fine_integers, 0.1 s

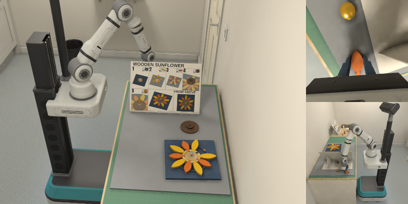R 417 234 23, -3 -10 -99, -23 -97 11, 34. Base. Camera 550 -1638 1339, -4 79 -61, 100 6 1
41708,23445,2302,30162,-3564,-296,3393,0,0,0

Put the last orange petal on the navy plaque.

41717,23452,2679,30151,-3576,-268,2633,-1,0,1
